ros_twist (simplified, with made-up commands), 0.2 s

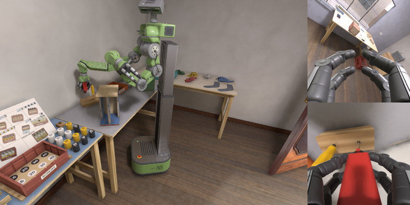R 666 -117 985, 12 -17 -98, 80 59 0, 35, tips 17 -26 145, 18 25 145, -18 26 146, -18 -23 145. L 211 558 1328, -54 80 -26, 49 55 68, 12, tips 18 14 147, 18 -14 147, -18 -14 147, -18 14 146. Base. Camera 271 1395 1620, -17 -87 -47, -98 17 5

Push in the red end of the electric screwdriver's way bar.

right_twist: {linear: {x: -0.003, y: 0.002, z: -0.074}, angular: {x: 0.00, y: 0.00, z: 0.00}}
right_gripper: {position: 0.020}
right_thumb: {thumb_x: 0.000, thumb_y: 0.000, thumb_z: 0.000}
right_index: {index_x: 0.000, index_y: 0.000, index_z: 0.000}
right_middle: {middle_x: 0.000, middle_y: 0.000, middle_z: 0.000}
right_ring: {ring_x: 0.000, ring_y: 0.000, ring_z: 0.000}
left_twist: {linear: {x: 0.000, y: 0.000, z: 0.000}, angular: {x: 0.00, y: 0.00, z: 0.00}}
left_gripper: {position: 0.012}
left_thumb: {thumb_x: 0.000, thumb_y: 0.000, thumb_z: 0.000}
left_index: {index_x: 0.000, index_y: 0.000, index_z: 0.000}
left_middle: {middle_x: 0.000, middle_y: 0.000, middle_z: 0.000}
left_ring: {ring_x: 0.000, ring_y: 0.000, ring_z: 0.000}
cmd_vel: {linear: {x: 0.000, y: 0.000}, angular: {z: 0.00}}
